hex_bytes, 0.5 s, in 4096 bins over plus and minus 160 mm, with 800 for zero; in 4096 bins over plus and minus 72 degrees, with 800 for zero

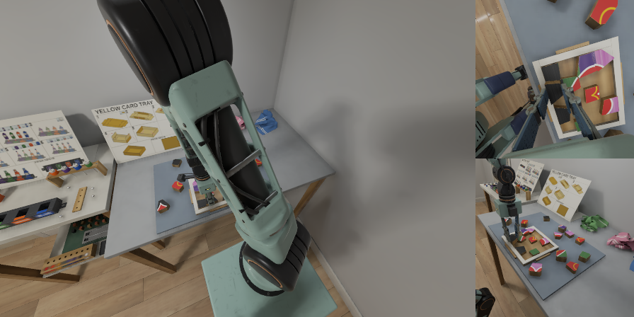R -122 642 332, 0 100 0, -35 0 94, 33. Base. Camera 703, 0 75 66, 100 0 0

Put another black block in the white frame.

8187FC87A800800800FFE800800800
